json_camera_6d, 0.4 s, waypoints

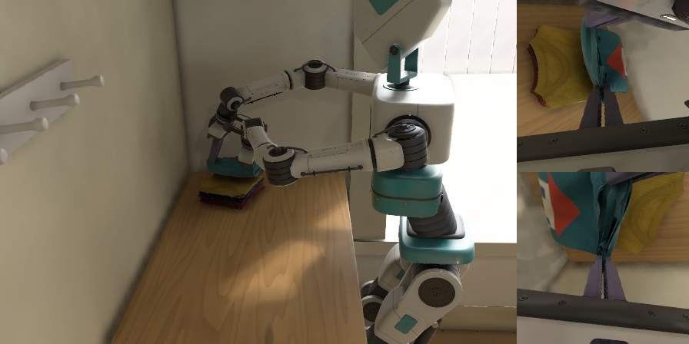R -160 -51 1984, -28 72 64, -39 52 -76, 5. L -35 -32 1930, -7 38 92, 28 -88 38, 6. Base. Camera 887, -4 -91 -40
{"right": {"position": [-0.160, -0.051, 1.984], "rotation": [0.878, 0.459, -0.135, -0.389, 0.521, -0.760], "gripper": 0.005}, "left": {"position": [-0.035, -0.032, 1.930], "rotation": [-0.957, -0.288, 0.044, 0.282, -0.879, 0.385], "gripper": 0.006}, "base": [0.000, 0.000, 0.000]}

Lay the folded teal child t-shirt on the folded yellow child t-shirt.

{"right": {"position": [-0.166, -0.027, 1.975], "rotation": [0.871, 0.471, -0.139, -0.392, 0.498, -0.773], "gripper": 0.005}, "left": {"position": [-0.041, -0.007, 1.922], "rotation": [-0.955, -0.294, 0.050, 0.287, -0.865, 0.411], "gripper": 0.005}, "base": [0.000, 0.000, 0.000]}
